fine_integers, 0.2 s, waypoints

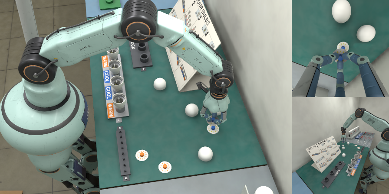R 577 -117 82, 0 -1 -100, 100 2 0, 11, tips 0 -13 146, 11 7 146, -12 7 146. Base. Camera 228 -902 1265, 7 62 -78, 99 -14 -2
57741,-11707,8182,22004,22342,-87,1051,0,-1275,14650,1124,694,14611,-1214,655,14584,0,0,0

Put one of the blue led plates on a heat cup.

54610,-7767,8982,22063,22432,-163,0,0,-777,14438,434,281,14300,-634,326,14288,2,-1,-1
